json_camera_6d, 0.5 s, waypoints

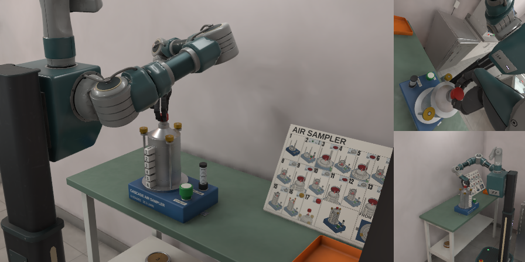R -110 -52 1472, 1 94 35, -18 34 -92, 26, tips 15 26 124, 24 66 125, 6 67 126, -10 43 56, -22 42 51. Base. Camera 772, -1 -94 -35
{"arm": {"position": [-0.110, -0.052, 1.472], "rotation": [0.983, 0.058, -0.175, -0.184, 0.344, -0.921], "gripper": 0.026, "thumb": [0.015, 0.026, 0.124], "index": [0.024, 0.066, 0.125], "middle": [0.006, 0.067, 0.126], "ring": [-0.010, 0.043, 0.056], "little": [-0.022, 0.042, 0.051]}, "base": [0.000, 0.000, 0.000]}

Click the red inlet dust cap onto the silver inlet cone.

{"arm": {"position": [-0.110, -0.032, 1.479], "rotation": [0.983, 0.058, -0.174, -0.183, 0.346, -0.920], "gripper": 0.011, "thumb": [0.017, 0.044, 0.119], "index": [0.022, 0.058, 0.123], "middle": [0.006, 0.057, 0.122], "ring": [-0.010, 0.043, 0.055], "little": [-0.021, 0.042, 0.051]}, "base": [0.000, 0.000, 0.000]}
